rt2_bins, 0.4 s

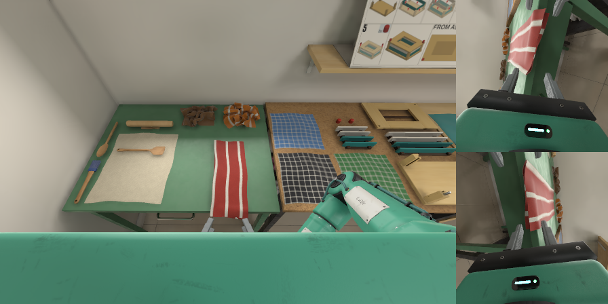R 276 -67 792, 90 30 -33, 35 0 94, 40. L 273 67 792, 89 -32 -34, -36 0 -93, 56. Base. Head 0 55. Camera 125 0 1506, 57 0 -82, 0 -100 0

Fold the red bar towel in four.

0 132 130 122 128 128 128 126 132 127 123 128 128 128 126 128 128 128 128 128
